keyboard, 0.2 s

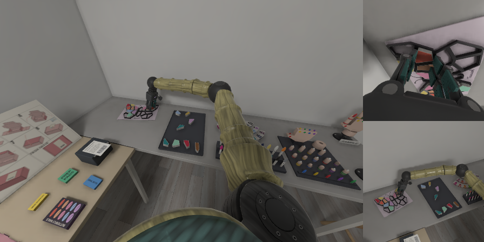R -260 549 884, -25 96 16, -54 0 -84, 39. Base. Head -39 39. Camera 1390, 0 62 78, 100 0 0

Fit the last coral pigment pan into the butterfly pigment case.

> z15
